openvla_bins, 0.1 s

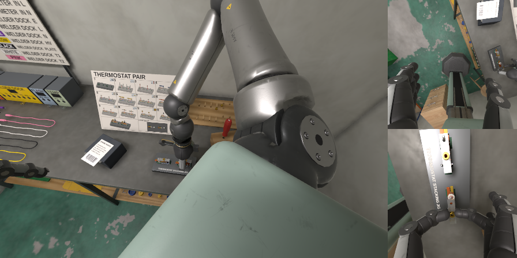R -39 137 677, -1 61 79, 14 -78 61, 7, tips 0 -14 129, 23 77 145, 0 11 131, -23 77 145. L -335 126 252, 0 61 79, 62 -62 48, 126, tips 0 76 145, 23 -74 147, 0 -74 147, -23 -74 147. Base. Head -52 52. Camera 679, 0 -61 -79

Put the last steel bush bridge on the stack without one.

127 128 128 127 129 129 0 128 128 128 128 128 128 128 128 128 128 128 128 128 128 128 128 128 128 255 128 128 128 128 128 128 128 128 128 128 128 128 128 128 128 128 128
